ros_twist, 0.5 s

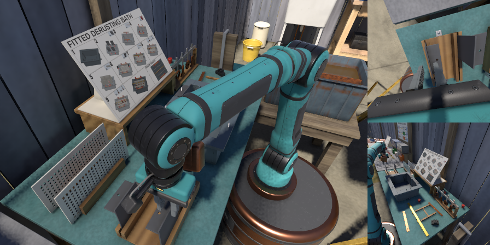R 253 699 159, 0 -1 -100, 99 12 0, 25. Base. Camera 84 910 639, 39 -65 -65, -86 -52 0

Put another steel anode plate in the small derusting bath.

twist: {linear: {x: -0.001, y: -0.001, z: -0.017}, angular: {x: 0.00, y: 0.00, z: 0.00}}
gripper: {position: 0.025}
cmd_vel: {linear: {x: 0.000, y: 0.000}, angular: {z: 0.000}}
